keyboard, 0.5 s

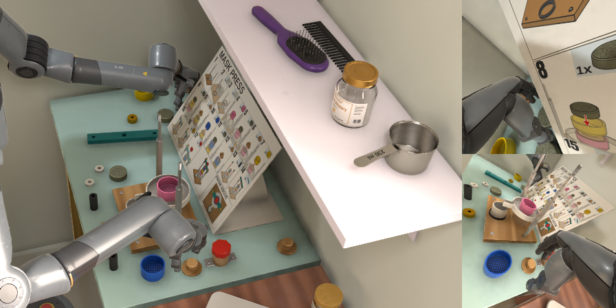R -11 1269 1016, 0 100 0, 36 0 93, 54, tips 16 11 123, 27 82 125, 6 82 125, -13 40 67. L -31 1310 1628, -1 100 -1, -51 -1 -86, 68, tips 17 -4 124, 27 -89 125, 6 -89 125, -13 -40 67. Base. Camera 1350, 5 68 73, 100 -8 0

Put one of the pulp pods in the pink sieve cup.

L> f11 x8 thumb 0 -4 0 index 0 3 0 middle 0 4 0
